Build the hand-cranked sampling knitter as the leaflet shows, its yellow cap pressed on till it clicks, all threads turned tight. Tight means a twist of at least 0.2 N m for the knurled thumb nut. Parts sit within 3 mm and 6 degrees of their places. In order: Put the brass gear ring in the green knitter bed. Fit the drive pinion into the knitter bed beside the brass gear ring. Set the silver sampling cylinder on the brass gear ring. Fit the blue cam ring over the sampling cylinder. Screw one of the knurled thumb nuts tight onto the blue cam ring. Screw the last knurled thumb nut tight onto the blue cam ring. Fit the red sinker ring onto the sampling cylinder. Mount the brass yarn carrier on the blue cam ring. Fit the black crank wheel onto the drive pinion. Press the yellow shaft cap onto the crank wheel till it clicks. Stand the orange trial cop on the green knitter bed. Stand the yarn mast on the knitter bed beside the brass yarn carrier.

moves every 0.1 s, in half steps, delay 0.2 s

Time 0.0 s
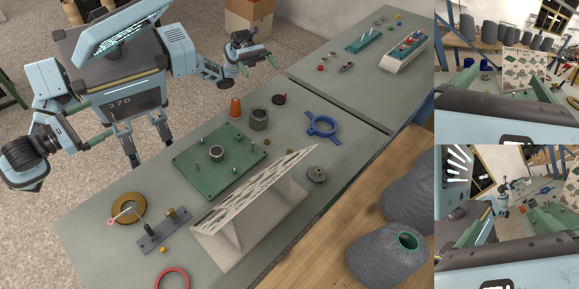C552 R411636385574507567563529428110e327694368 L539650451532506405405500468110e503717531

hold
L498500498
L497498492502504498500
L491498483504510498500
L484496473506514496500e523486488
L477496462508520495500e531482482
L469494454511526493500e539472483
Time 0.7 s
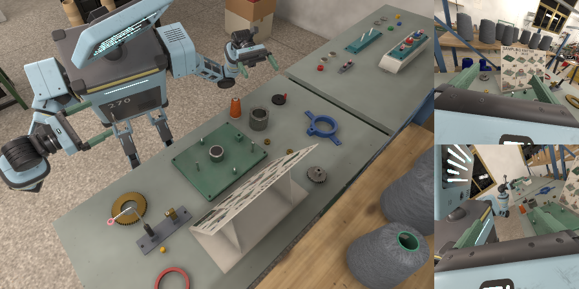C552 R411636385574507567563529428110e327694368 L538650449527508404404501473110e506715530

L463496449515528491500e545464481
L458496447519532487500e550454479
L451498449521536485500e550446479
L451504452523536486500e549440481
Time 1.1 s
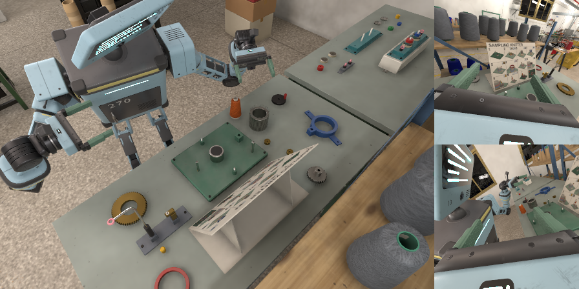C552 R411636385574507567563529428110e327694368 L531649438509516402401509492110e516707526

L453508459527536484500e549432483
L456512467529534484500e547422485
L462514475531532484500e541418491
L469518486533530484500e534416496
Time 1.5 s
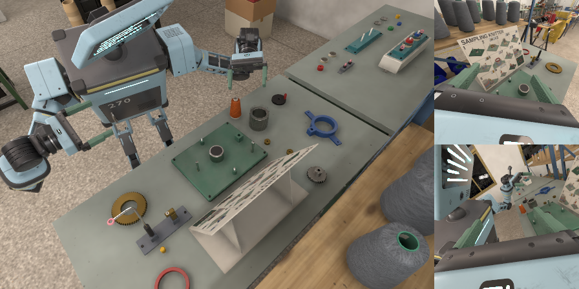C552 R411636385574507567563529428110e327694368 L519650427484538409405520525110e527692522

L478518498533528484500e528412502
L489520507535522486500e522414508
L501518516533518488500e513416513
L508514525531514492500e505420518
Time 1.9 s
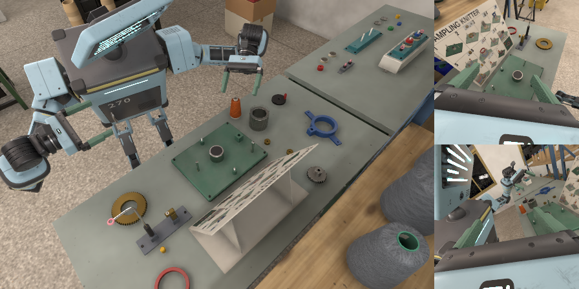C552 R411636385574507567563529428110e327694368 L514654426473560424414521547110e533673522

L514512531528510494500e498424522
L520506535526506496500e490426529
L523504540524504500500e490432529
L523502540520500501500e486444527
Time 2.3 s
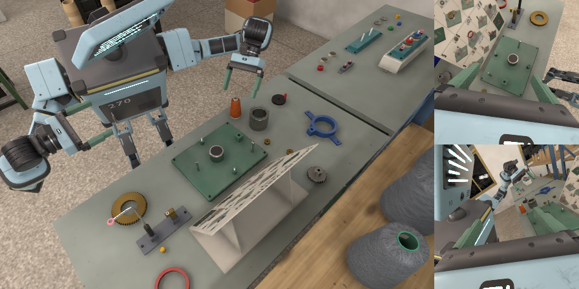C552 R411636385574507567563529428110e327694368 L517657431471577443420514559110e533656527

L523498538516498501500e484454527
L522494536514498501500e484460525
L518498531512498501500e484468523
L514496525508498501500e487476519
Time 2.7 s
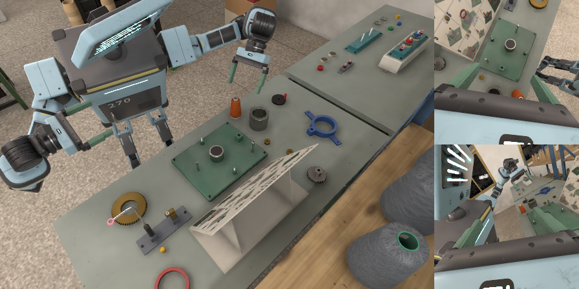C552 R411636385574507567563529428110e327694368 L522657441470584455420503560110e529646533

L509498519504498502500
L505498510502498502500
hold
hold
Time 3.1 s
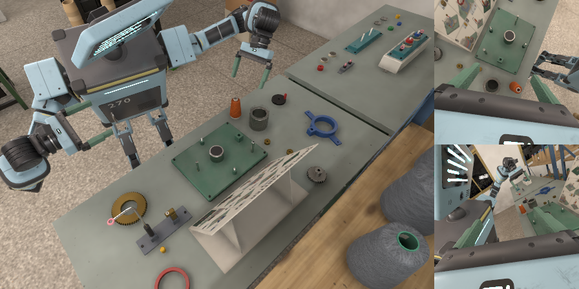C552 R411636385574507567563529428110e327694368 L524656445470585458419500559110e527642536

hold
L500502500
L498504498
L496510494500498502500e504512496
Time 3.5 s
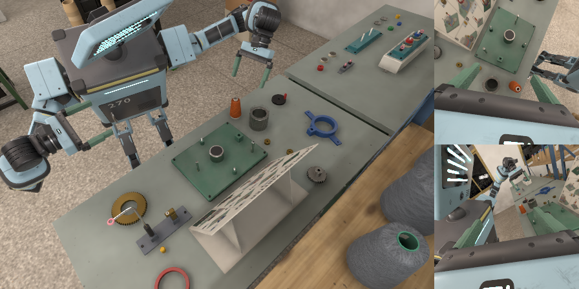C552 R411636385574507567563529428110e327694368 L524656445470586458419500559110e527642536

L495518488500496504500e511526487
L491524481500496506500e513534485
L486530473500496506500e515536479
L478532466500496506500e520540469
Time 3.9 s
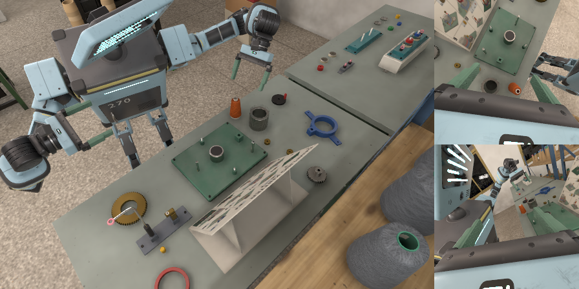C552 R411636385574507567563529428110e327694368 L523659443468585457418498557110e529647534

L471530460502496506500
L461530453502498506500e523544452
L453528449e520534447
L448522446e518524441
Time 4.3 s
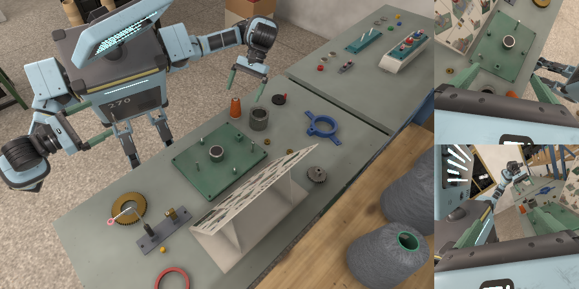C552 R411636385574507567563529428110e327693368 L517666434465583457417493555110e533656526

L444516446500502498500e517518435
L441510448500504496500e515512435
L443506454498504494500e510504439
L447504460498504494500e506498440
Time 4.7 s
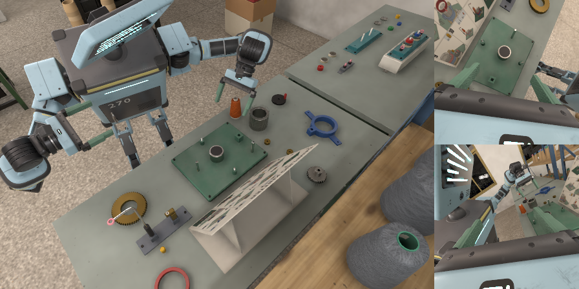C552 R411636385574507567563529428110e327694368 L504670421466584458418495556110e537661512

L450502466498504494500e504494446
L460500473498504494500e503490460
L471502482500502494500e502490472
L481500491500502496500e500492478
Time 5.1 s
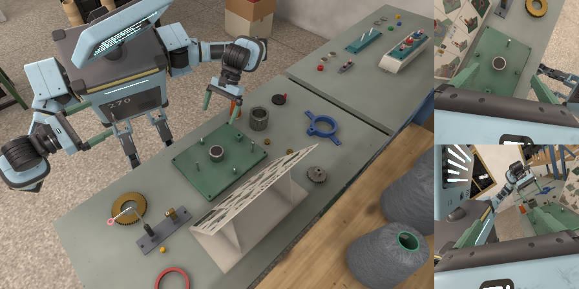C552 R411636385574507567563529428110e327694368 L495671414468585458419499558110e538659500

L490500495e501496492
hold
hold
hold
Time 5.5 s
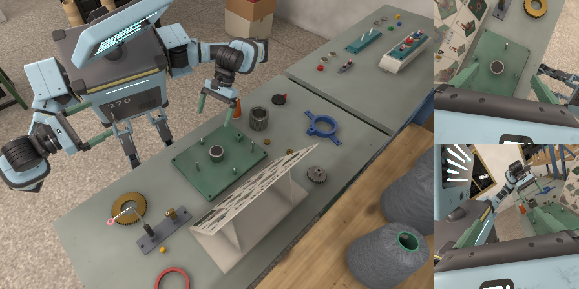C552 R411636385574507567563529428110e327694368 L492671413470586459419500559110e538658498

hold
R500502500496500504488 L498500500502506498485
R500506498489502507481 L492504493502512496479
R495522490483504513500 L470518472504518496500
R489542479479506519495 L445532450506522496492
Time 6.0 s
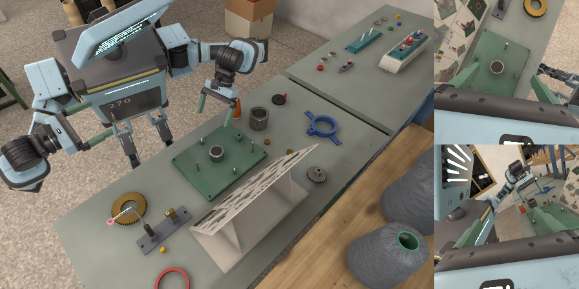C552 R411636385574510566562528427099e327692367 L492671413469586460421500561100e538658496

R484562467475506520500 L432540435506524494500
R481576461474506522496 L430542433504522494496
R479584458474506524500 L428544433502520494500
R479586456474508526497 L428542433502520494497
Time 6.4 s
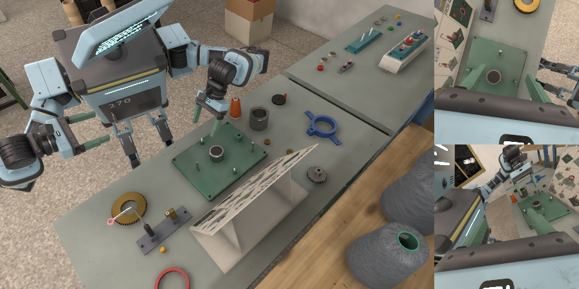C552 R409647380574530560555523420083e321689367 L480678401466589469432500574081e535662474

R477586454476508526500 L429542431504520494500
R475586454476508526496 L431542431502520494497e450508412
R475584454476510526500 L430542433502520494500e446506418
R477584456478510527497 L430540433502522494496e437508419
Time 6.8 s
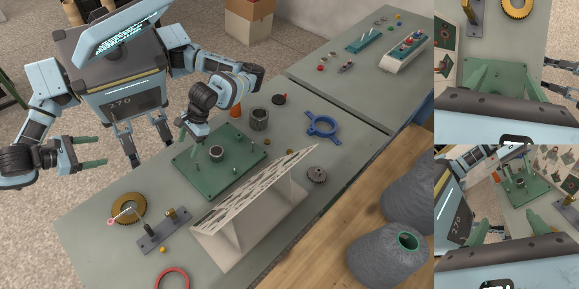C552 R404666370569554548547517413076e314688369 L465688386466591478444500583075e525665453

R477584456480510529500 L431542431502522494500e431510423
R475582454480510529496 L431542431500520494496e429504429
R475580456480512529500 L430542433500520494500e421508432
R475578458480512529496 L432542433500522494493e416504438
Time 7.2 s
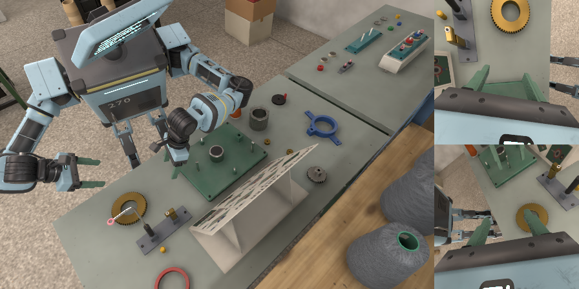C552 R399684360559574533537511408069e309687371 L450697371467593485459500591067e510666436

R477576460482512529500 L440548442502524494500e416506446
R480572465484512529495 L451554454503522492500
R488562473484512527500 L470550476500516494500
R493554483486512525500 L487540491498508498500
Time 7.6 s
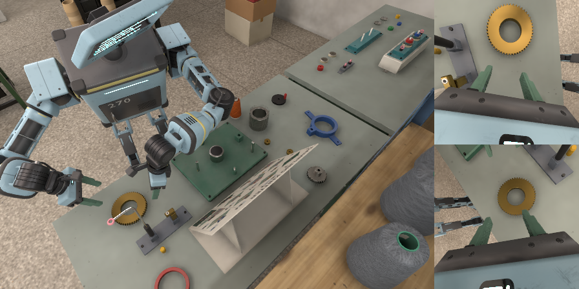C552 R394701351543589517527505404060e308687372 L436707357470595493475499597060e492668423

R502546494491508519500 L498522498
R506536498495504510500
R504520500
hold
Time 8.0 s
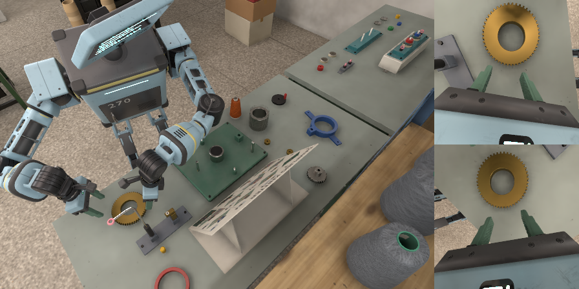C552 R393713348529595506520500402060e311689371 L433714355471596494480500598060e489670423

hold
L500500502
hold
R500502500 L498502500
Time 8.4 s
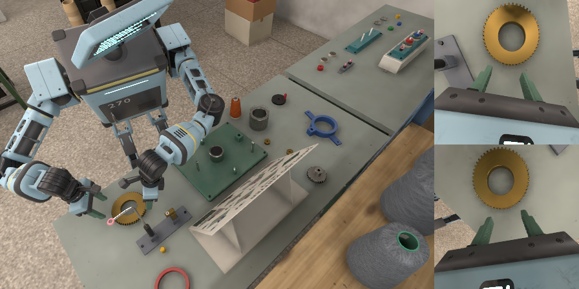C552 R394714348529596506519500402060e311689371 L433714355471596494480500598060e489670423

R504516498 L496514496
R510530499 L494528494
R512536501 L492536493
R512534501 L490534495
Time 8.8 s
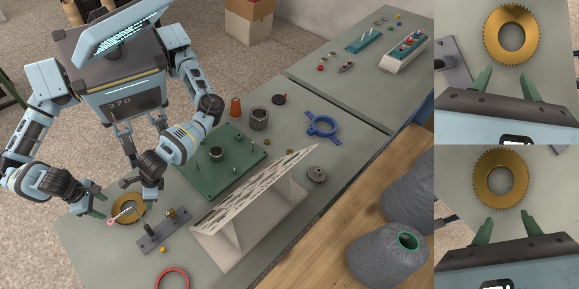C552 R394717347529596506519500402060e311691372 L432716355471596494480500598060e488672422

R512524501 L488524497
R514512501 L486512497
R516504503498498500500 L484502497500502500500
R516500503 L484500497
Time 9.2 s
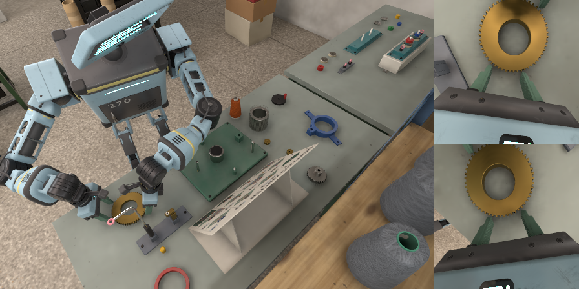C552 R397723348529596506519500402060e313693372 L429723353471596494480500598060e486674422

R518498503500500500500 L482500497
R522498506 L478500496
R522500506
R522496506 L476496496
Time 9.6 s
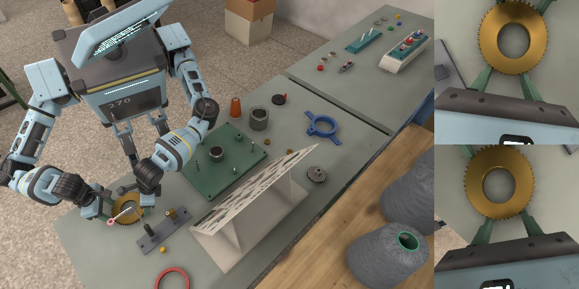C552 R398723348526596505519500402061e315693371 L429723353473596495481500598062e484674421

R522482506 L476482496
R522464506 L476464498
R522446508 L474444498
R519438509 L474436500
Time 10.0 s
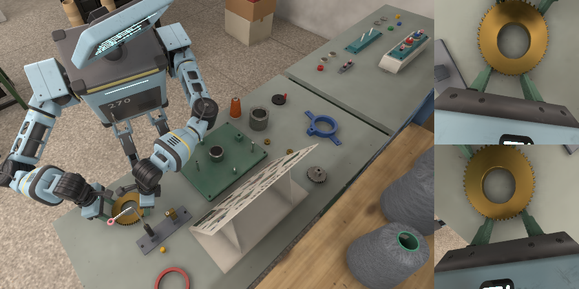C552 R398721347525597505519500402061e316692370 L429721353475597496481499598062e484672421

R520436507 L474434500
R520436507e509470485 L474434500
R517438513e501462486 L472436506
R510442523e495466490 L467438516
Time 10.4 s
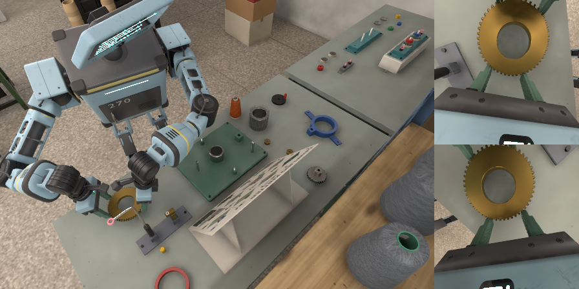C552 R399710348525597505519500402061e318686367 L429710353475597496481499598062e484666420

R505452538e484472497 L460448529497500508500
R499464548e474474502 L455460541
R496470556e474480504 L453468547
R496476558 L452474551
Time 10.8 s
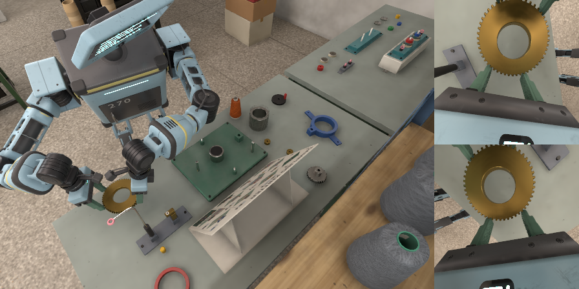C552 R396699353525597505519500402061e314679366 L426699359475597495481500598062e486662420

R496480558 L452478551
R494482558 L450480551
R494486560 L450482553
R494486560 L452482551
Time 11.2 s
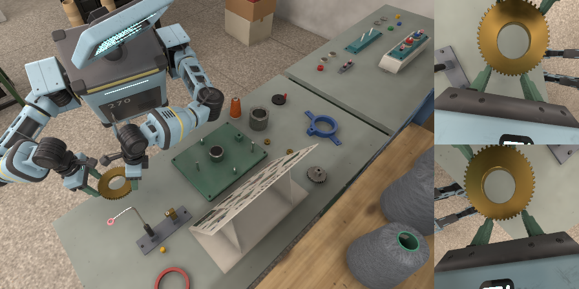C552 R391696363525597505519500402061e308677368 L422696368475597495480500598062e490661422

R498488552 L455484545
R503490542 L459486535
R510494527 L467490520
R515496515
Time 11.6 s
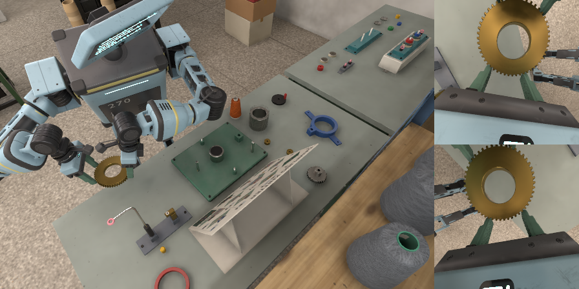C552 R386694374525597505519500402062e303676370 L416694379475597495480500598062e492661423

L476492500
hold
B501500501
B506504510
B516512527
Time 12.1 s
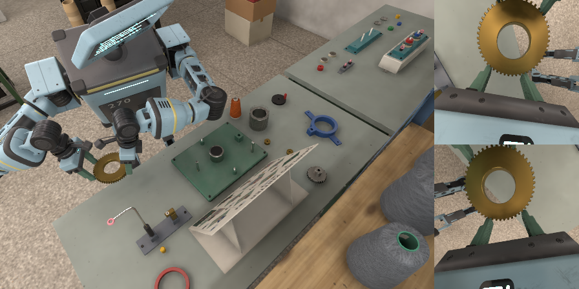C552 R385694375525597505519500402062e303676370 L416694380475597495481500598062e492661423

B527520545
L488494495 B535525556
B537527560
B535526556
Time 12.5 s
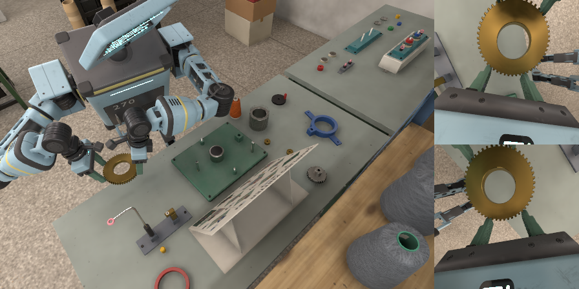C552 R405694370525597507528500404062e328676355 L434694378476597493471500596062e510661429

B528521546
R513494513 B518513530
B507505512
hold
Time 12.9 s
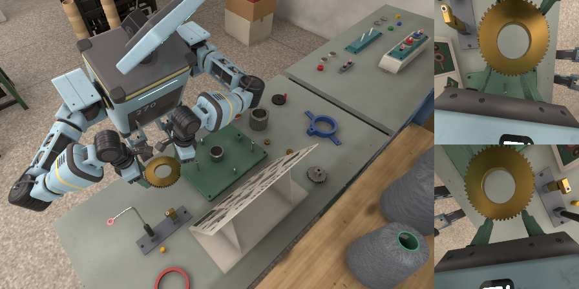C552 R441694366522597511544500410062e362676341 L470695379477597489456499590062e531661440

hold
hold
hold
hold
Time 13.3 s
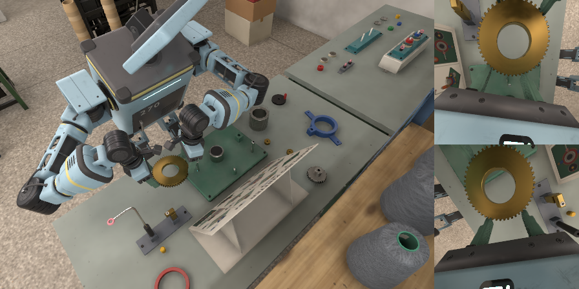C552 R440694366523597511544500410062e361676341 L468694379477597489456500590062e530661440

hold
R517496513 L478490496495500508500
R527496518503494492500 L486490503495496508500
R538496525503490492500 L497490514495492508500
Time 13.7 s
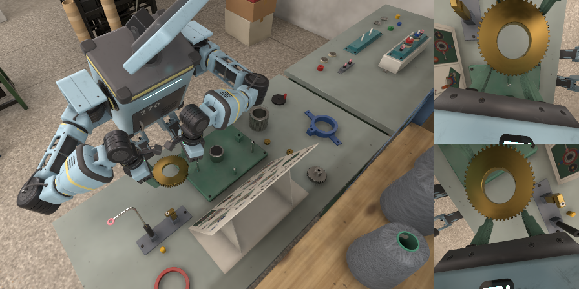C552 R440694366523597511544500410062e362676340 L468694379477597489456500590062e531661440

R557496538503488492500 L514490527495492508500
R571496549505488492500e577502489 L530490536495492508500
R578496554505488492500e581490490 L537490541493492510500
R578494554503488492500e588494496 L539492541493492510500
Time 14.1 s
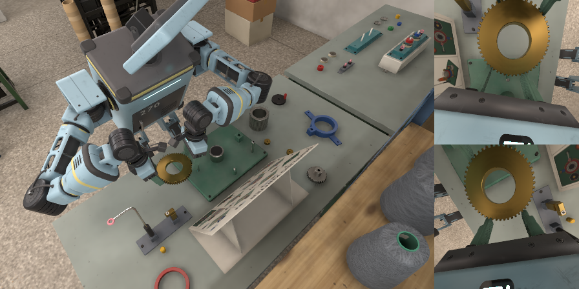C552 R447694370522597513549500413062e372676339 L474694385478597488451500587062e537662447

R578494556503490492500e586502500 L537492541495492508500
R578494556505488492500 L539492539496492506500
R578494554505488492500 L539494539495492508500
R578492556505488490500 L539492539495492508500
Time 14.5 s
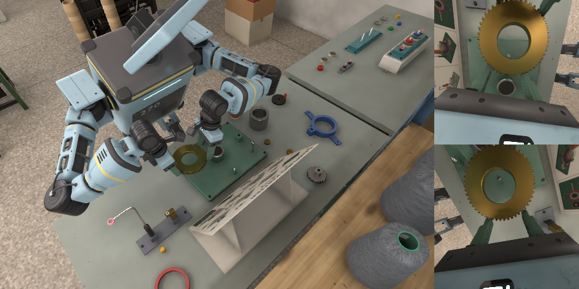C552 R462694380521597514555500417062e390675339 L488694397479597486444500583062e547664460

R576494555505488490500 L539492539496492506500
R576496555505488490500 L538496537496492506500
R572502553505488492500 L536504537495490508500
R567510551505488492500 L528512532493490508500
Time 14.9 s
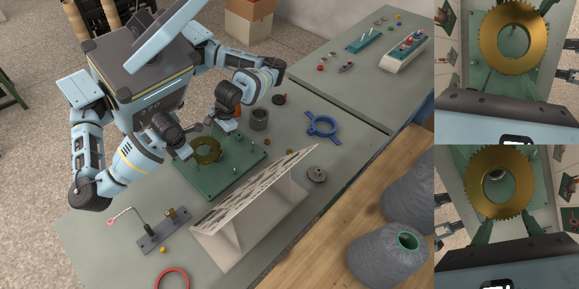C552 R474694388520597515560500420062e406675342 L499694406480597485440500580062e554665475

R546520537505490490500 L509522517494492506500
R524524524 L490526499
R513514515 L481516489
R513500515
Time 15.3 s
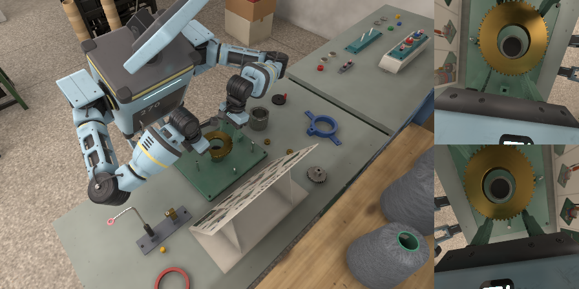C552 R483699394519597516565500424062e413677345 L506698413481597483434500575062e556668484

hold
hold
hold
R513504519 L480504493
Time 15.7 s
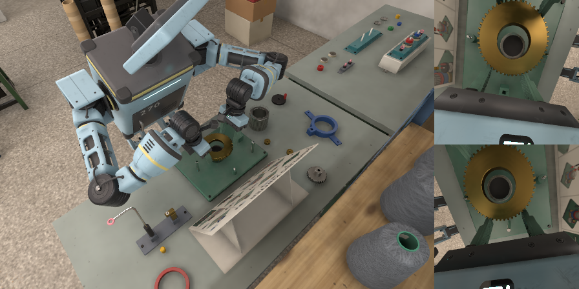C552 R483701394519597516565500424062e413678345 L506700413481597483434500575062e556668485

R510514523 L480516497
R512520523505498492500 L480520495
R513518519 L483520491
R513514515 L483516489
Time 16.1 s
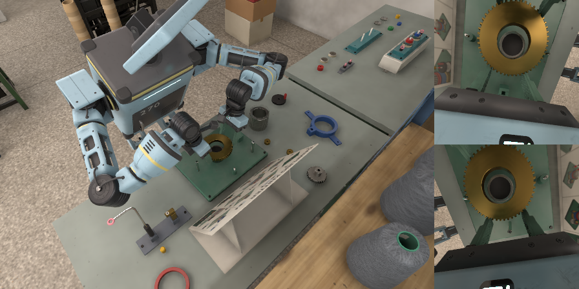C552 R482704395519597517565500424062e412680346 L506703414481597483434500575062e556670486

R513512515 L483514489
R513520515 L483522489
R513530515 L483532489
R513536515 L483536489
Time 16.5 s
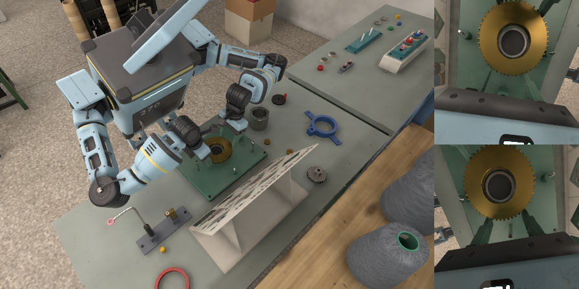C552 R482709395519597516565500424062e411683346 L506708414481597483434500575062e556673487

R513534517 L483534489
R513524517 L483524489
R513512515 L483512489
L483504489
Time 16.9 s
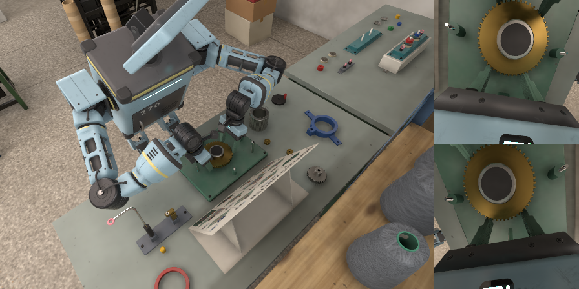C552 R482717395519597516565500424062e409687347 L506717414481597483434500575062e555677488

L483500489
hold
hold
R505500508 L490498495
R498498502 L498498502
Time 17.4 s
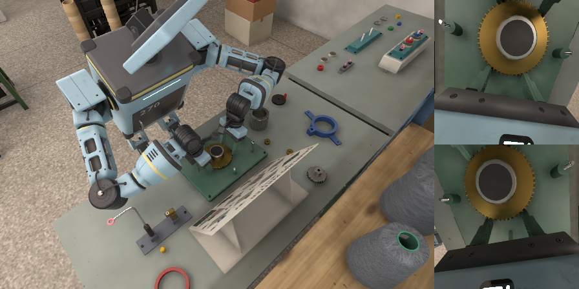C552 R482718395520597517565500424062e408687347 L506718414481597483434501575063e555678488

R492498497 L505496508
R486498493 L511496513498500504500e506492524
R489498491 L509498509
hold
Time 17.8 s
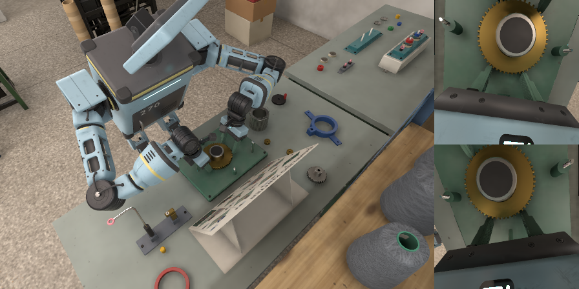C552 R481718394522596518566499425060e405688346 L507717416479596481434500575060e556677492

hold
hold
R496484498502502500500 L504482502
R492466493502506498500 L508460505500498502500
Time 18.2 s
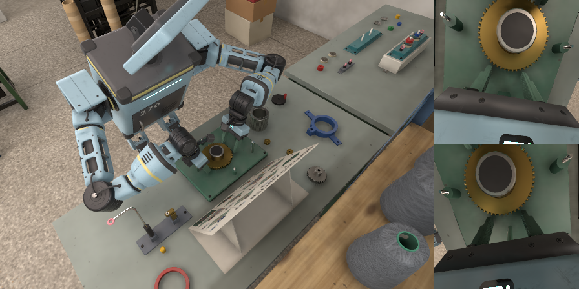C552 R480718393522596519566499425060e404688345 L507717416478596481434500575060e556677493

R485450489504516494500 L510432505498494502500
R475442488507524490500 L516416503498488504500
R459434485507530488500 L543420491494482506500
R447428484507532488500 L572440479491478507497
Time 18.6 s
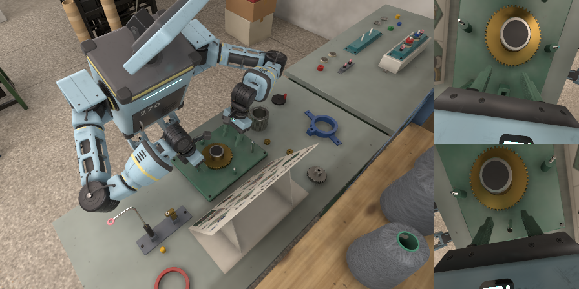C552 R477708391528594519557500418060e400685343 L510704417477595478431500572060e558671494

R443426484507530488500 L592464472491476507500
R443428482505530488500 L603484467491474507500e502492526
R446428474505530488500 L605496465491476507500e501496520
R452426465505530488500 L605498467490476505500
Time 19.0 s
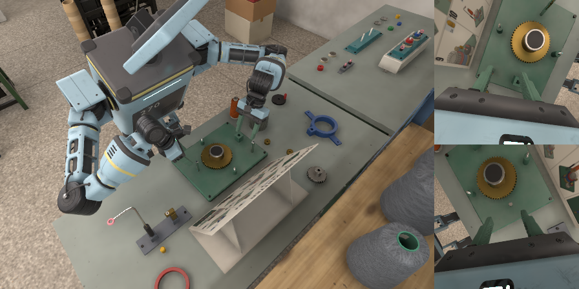C552 R465692387541590515536499407060e387679339 L528695412477592468419500559057e559668500

R463426453505530488500 L607500467490476505500
R474428442503528488500 L607502465490476505500
R485432431501526490500 L607502465490476503500
R493434425501526490500 L607500465490476503500
